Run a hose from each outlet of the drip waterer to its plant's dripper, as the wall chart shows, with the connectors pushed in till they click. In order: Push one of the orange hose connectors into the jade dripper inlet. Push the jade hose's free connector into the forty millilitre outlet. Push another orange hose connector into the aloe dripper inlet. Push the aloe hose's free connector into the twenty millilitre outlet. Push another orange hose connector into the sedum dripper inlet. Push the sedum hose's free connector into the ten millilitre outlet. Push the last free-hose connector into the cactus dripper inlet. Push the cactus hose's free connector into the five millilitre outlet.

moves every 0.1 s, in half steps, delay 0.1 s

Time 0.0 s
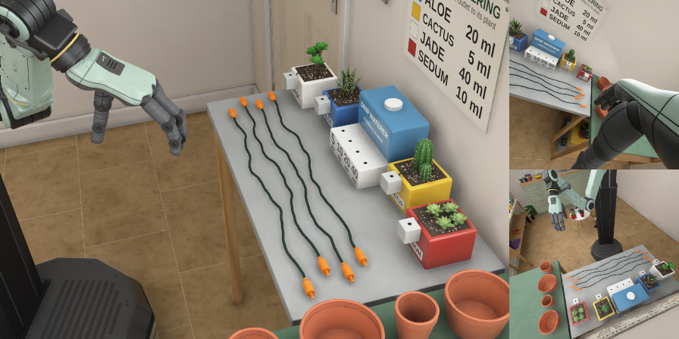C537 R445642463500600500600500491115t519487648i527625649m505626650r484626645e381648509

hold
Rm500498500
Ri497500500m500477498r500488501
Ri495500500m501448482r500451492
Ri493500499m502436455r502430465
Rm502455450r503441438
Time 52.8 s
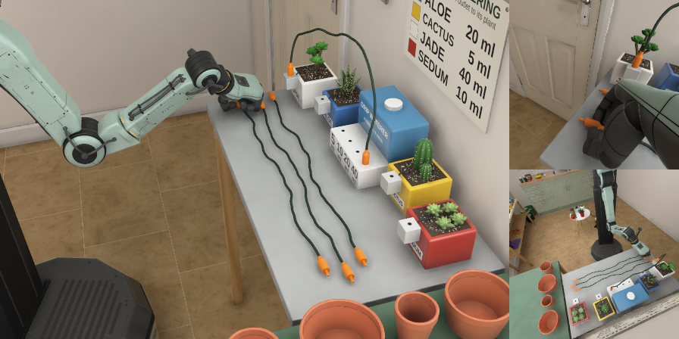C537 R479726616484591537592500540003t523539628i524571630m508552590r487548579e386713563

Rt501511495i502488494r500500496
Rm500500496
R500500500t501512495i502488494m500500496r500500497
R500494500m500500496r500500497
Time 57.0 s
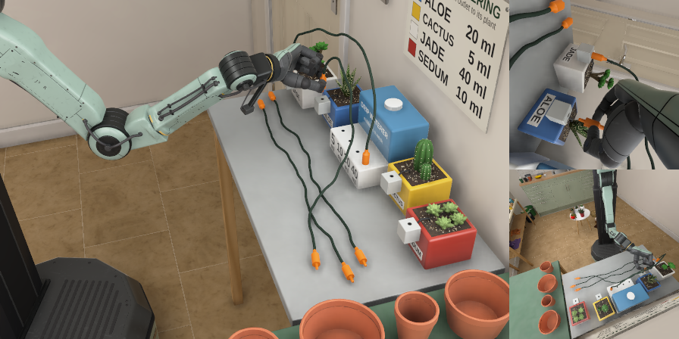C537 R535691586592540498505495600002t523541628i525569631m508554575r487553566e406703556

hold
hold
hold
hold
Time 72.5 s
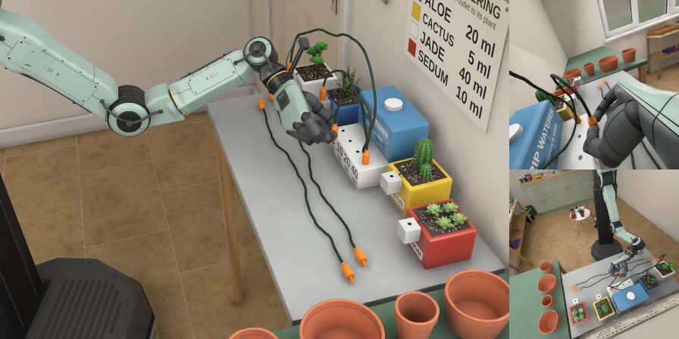C537 R537701541578560482477500403003t523540629i524570631m508554575r486552566e416694568

R524502493498500501500
R524502493
R524504493
R524504493
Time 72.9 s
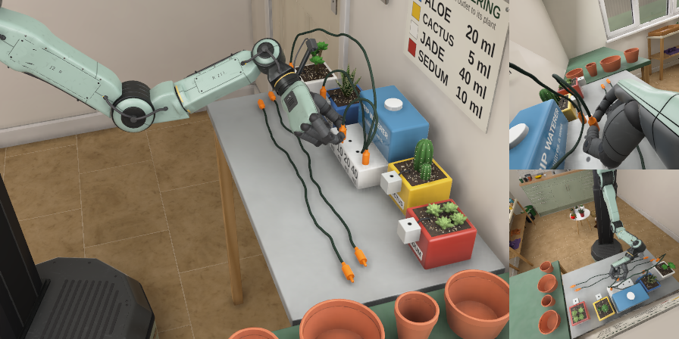C537 R541701540578560481477499403003t523540629i524570631m508554575r486552566e419691567

R524508493498500501500
R523508494
R519510497
R515508497
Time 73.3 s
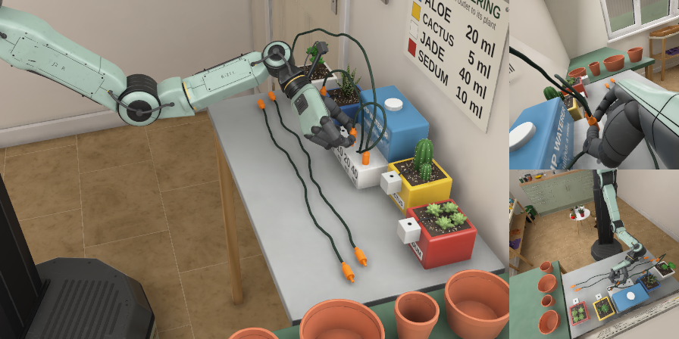C537 R547703539577560480477498403003t523540629i524570631m508554575r486552566e424686567

R511506498
R504506499
R502506499
R500508500
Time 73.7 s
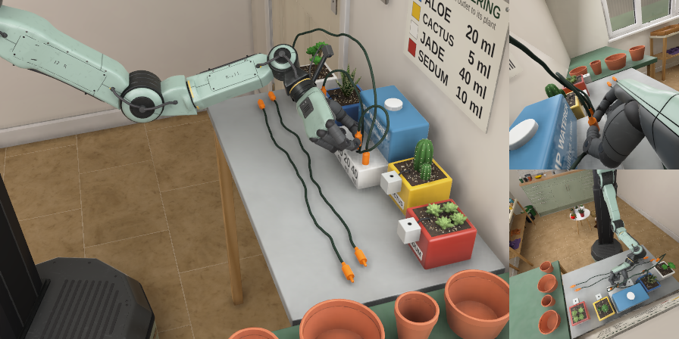C537 R549705538577560480477498403003t523540629i524570631m508554575r486552566e425685567

R500510500
R501510502
R500510500
R498510501
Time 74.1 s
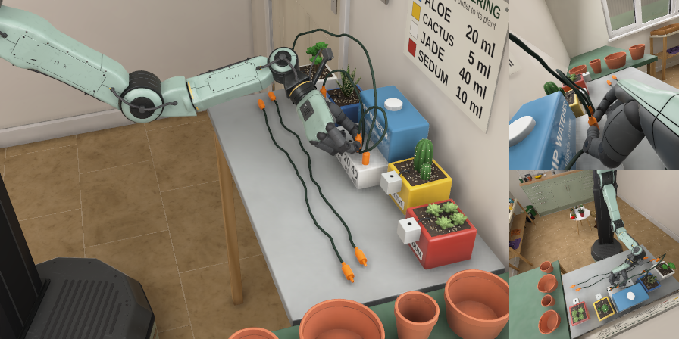C537 R549707538577560480477498403003t523540629i524570631m508554575r486552566e425685567

R498512501t500513494i502488494r501500501
R501514502498500501500t501515493i503486493
R501516502t500517491i503484491
R498516501t501519490i504482490
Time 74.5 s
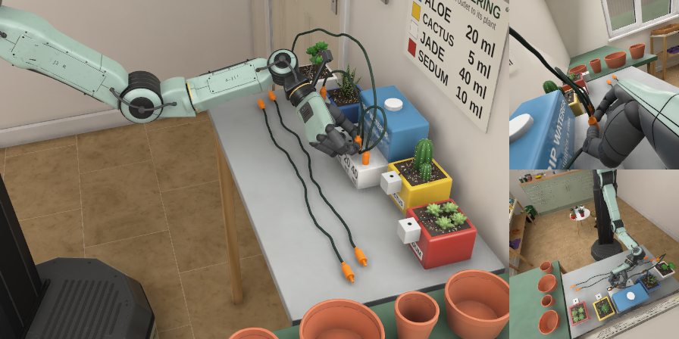C537 R549708538577560480477498403002t524540629i525570631m508554575r487552567e425685567

R500514500t501521489i502481488
R500516500t502522488i503480487
R501518502
R501520502
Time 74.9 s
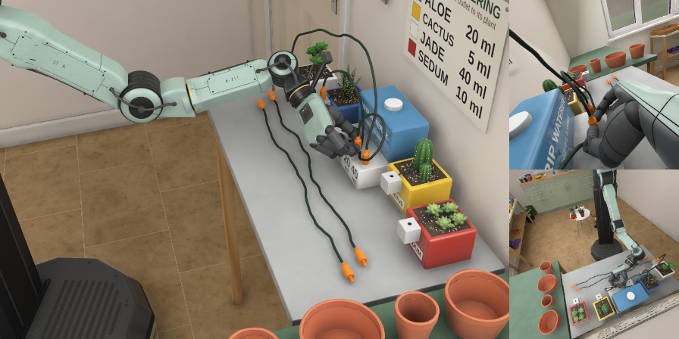C537 R549708538578560480477498403002t524541629i525570631m508554575r487552567e425685567

R501522502
R501524502
R501526502
R501528502
